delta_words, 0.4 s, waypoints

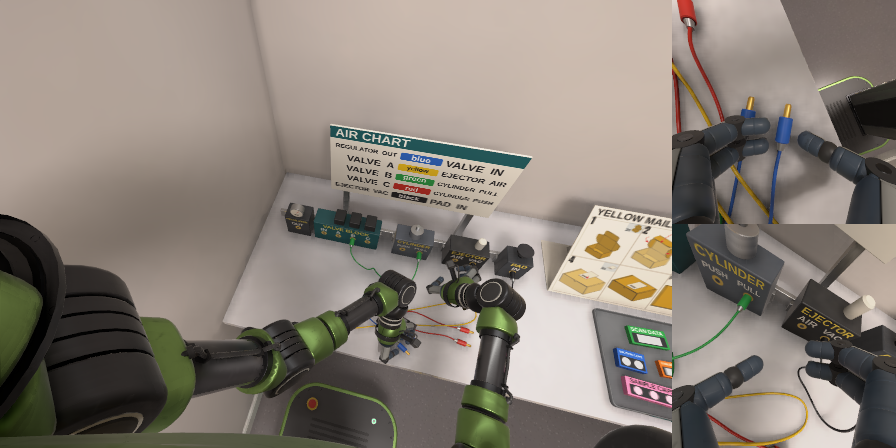R 330 850 367, 17 71 69, 90 -40 19, 40, tips 0 -29 129, 12 28 130, -12 28 131. L 187 957 190, 37 91 -20, -64 10 -76, 26, tips 0 22 129, 12 -21 130, -12 -22 130. Base. Camera 964, 0 84 54, 100 0 0

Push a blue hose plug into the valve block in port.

R right 0 tipaway 0 close 1t500500500i500499500m500500500 L down 6 ccw 2 close 3t500499501i500501501m500501501 B500500500
